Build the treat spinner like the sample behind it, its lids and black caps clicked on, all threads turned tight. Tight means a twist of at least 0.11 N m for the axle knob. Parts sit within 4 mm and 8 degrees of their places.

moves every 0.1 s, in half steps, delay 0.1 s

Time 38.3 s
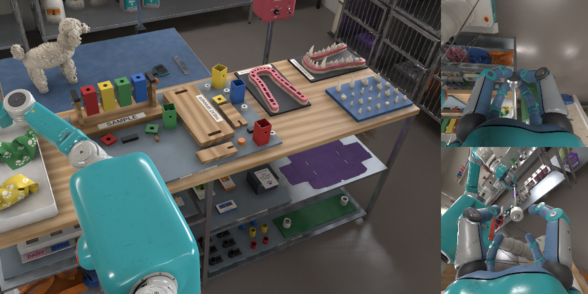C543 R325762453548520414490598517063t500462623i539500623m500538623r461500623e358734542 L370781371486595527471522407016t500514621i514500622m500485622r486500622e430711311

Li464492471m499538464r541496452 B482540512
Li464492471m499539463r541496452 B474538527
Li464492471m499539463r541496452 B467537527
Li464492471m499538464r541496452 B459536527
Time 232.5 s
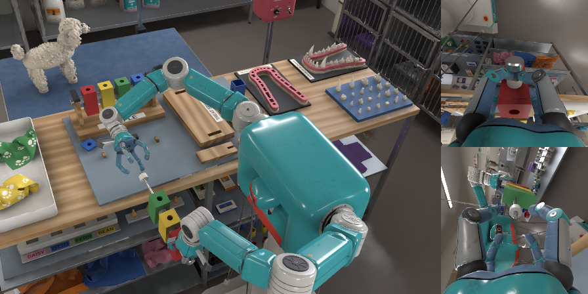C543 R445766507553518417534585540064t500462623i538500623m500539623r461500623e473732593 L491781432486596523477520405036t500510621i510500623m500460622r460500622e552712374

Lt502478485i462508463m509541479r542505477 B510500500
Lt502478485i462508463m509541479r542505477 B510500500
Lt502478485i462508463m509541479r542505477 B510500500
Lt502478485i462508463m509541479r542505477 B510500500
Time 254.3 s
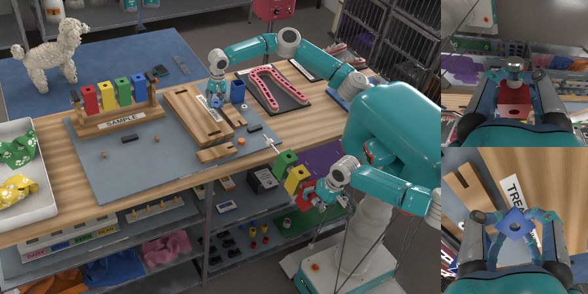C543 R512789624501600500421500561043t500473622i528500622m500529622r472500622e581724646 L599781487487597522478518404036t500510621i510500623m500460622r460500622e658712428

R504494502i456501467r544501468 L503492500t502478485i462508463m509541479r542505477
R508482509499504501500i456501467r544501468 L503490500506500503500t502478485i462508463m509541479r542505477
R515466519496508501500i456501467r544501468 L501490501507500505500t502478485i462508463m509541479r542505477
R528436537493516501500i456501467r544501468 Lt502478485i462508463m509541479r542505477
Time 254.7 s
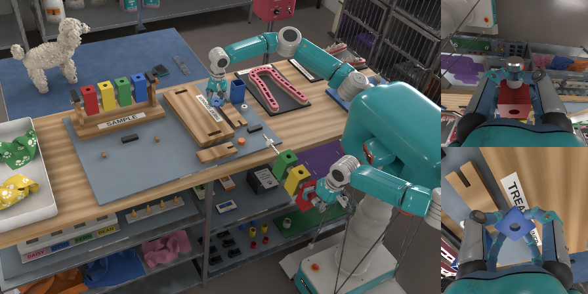C543 R513786626500600499423501563043t500473622i528500622m500529622r472500622e583723648 L598780487486596523478520404036t500510621i510500623m500460622r460500622e659712428

R543410553491522502500i456501467r544502468 L504492502504500504500t502478485i462508463m509541479r542505477
R555406569487530504500i456502467r544502468 Lt502478485i462508463m509541479r542505477
R560414578484534503500i456502467r544502468 Lt502478485i462508463m509541479r542505477
R560444581484534501500i456502467r544502468 Lt502478485i462508463m509541479r542505477
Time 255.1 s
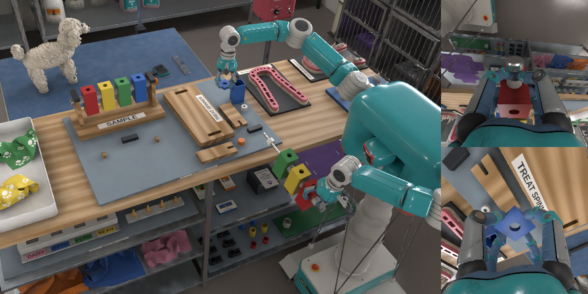C543 R524767640496599490438505578043t500473622i528500622m500529622r472500622e596719661 L599780487485596523478520405036t500510621i510500623m500460622r460500622e659712428

R557476578486532499500i456502467r544502468 Lt502478485i462508463m509541479r542505477
R548502562487526498500i456502467r544502468 Lt502478485i462508463m509541479r542505477
R536516546490520498500i456502467r544502468 Lt502478485i462508463m509541479r542505477
R520518528494512500500i456502467r544502468 Lt502478485i462508463m509541479r542505477
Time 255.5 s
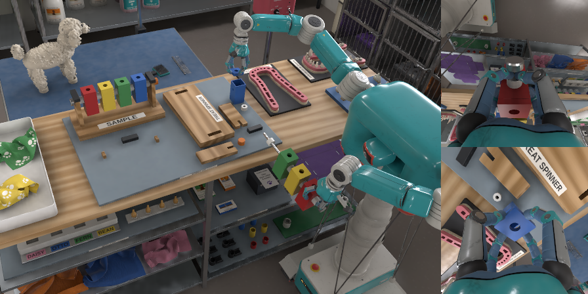C543 R534766654494598482455514588043t500473622i528500622m500529622r472500622e609722671 L599780487485596523478520405036t500510621i510500623m500460622r460500622e659712428

R509514513497506500500i456502467r544502468 Lt502478485i462508463m509541479r542505477
R504506504i456502467r544502468 Lt502478485i462508463m509541479r542505477
Ri456502467r544502468 Lt502478485i462508463m509541479r542505477
Ri456502467r544502468 Lt502478485i462508463m509541479r542505477
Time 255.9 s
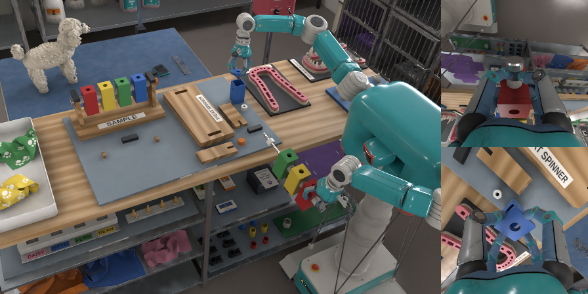C543 R535768655494598481457515589043t500473622i528500622m500529622r472500622e611722672 L599780487485596523478520405036t500510621i510500623m500460622r460500622e659712428

Ri456502467r544502468 Lt502478485i462508463m509541479r542505477
Ri456502467r544502468 Lt502478485i462508463m509541479r542505477
Ri456502467r544502468 Lt502478485i462508463m509541479r542505477
Ri456502467r544502468 Lt502478485i462508463m509541479r542505477
Ri456502467r544502468 Lt502478485i462508463m509541479r542505477
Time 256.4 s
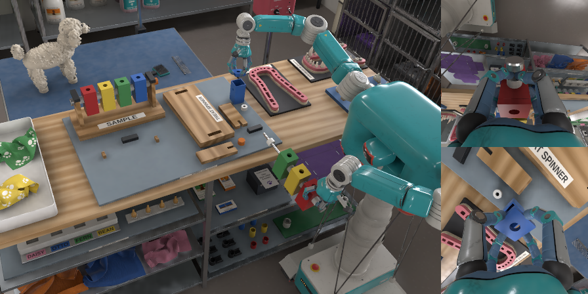C543 R535768655494598481457515589043t500473622i528500622m500529622r472500622e611722672 L599780487485596523478520405036t500510621i510500623m500460622r460500622e659712428

Ri456502467r544502468 Lt502478485i462508463m509541479r542505477
Ri456502467r544502468 Lt502478485i462508463m509541479r542505477
Ri456502467r544502468 Lt502478485i462508463m509541479r542505477
Ri456502467r544502468 Lt502478485i462508463m509541479r542505477
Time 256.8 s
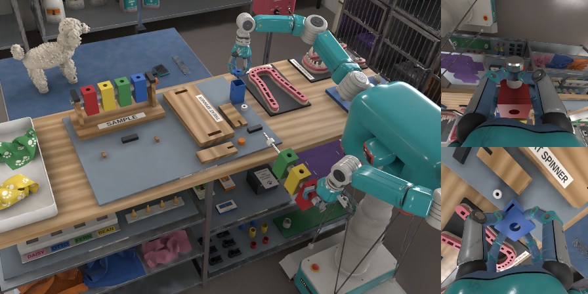C543 R535768655494598481457515589043t500473622i528500622m500529622r472500622e611722672 L599780487485596523478520405036t500510621i510500623m500460622r460500622e659712428

Ri456502467r544502468 Lt502478485i462508463m509541479r542505477
Ri456502467r544502468 Lt502478485i462508463m509541479r542505477
Ri456502467r544502468 Lt502478485i462508463m509541479r542505477
Ri456502467r544502468 Lt502478485i462508463m509541479r542505477
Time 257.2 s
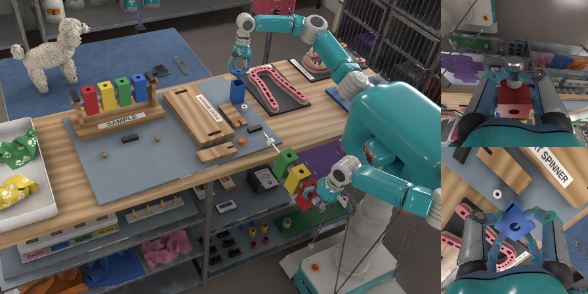C543 R535768655494598481457515589043t500473622i528500622m500529622r472500622e611722672 L599780487485596523478520405036t500510621i510500623m500460622r460500622e659712428

Ri456502467r544502468 Lt502478485i462508463m509541479r542505477
Ri456502467r544502468 Lt502478485i462508463m509541479r542505477
Ri456502467r544502468 Lt502478485i462508463m509541479r542505477
Ri456502467r544502468 Lt502478485i462508463m509541479r542505477
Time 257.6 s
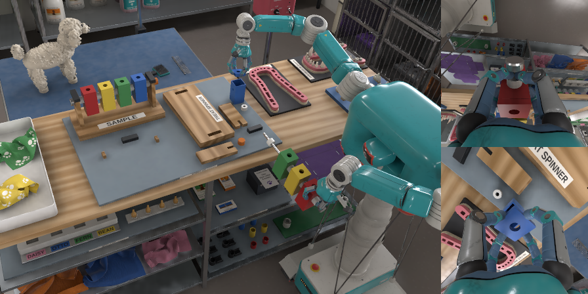C543 R535768655494598481457515589043t500473622i528500622m500529622r472500622e611722672 L599780487485596523478520405036t500510621i510500623m500460622r460500622e659712428

Ri456502467r544502468 Lt502478485i462508463m509541479r542505477
Ri456502467r544502468 Lt502478485i462508463m509541479r542505477
Ri456502467m501455467r544502468 Lt502478485i462508463m509541479r542505477
Ri456502467m501455467r544502468 Lt502478485i462508463m509541479r542505477
